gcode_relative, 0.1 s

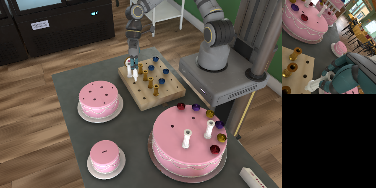R 417 -71 919, 0 -1 -100, 53 85 0, 10, tips 13 27 104, 19 48 105, 5 51 105. Base. Camera 733 697 1571, -29 -65 -70, -91 42 -2

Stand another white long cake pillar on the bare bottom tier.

G91 G1 X-0.2 Y20.9 Z5.5 A0.2 B0.0 C0.5 S0.0
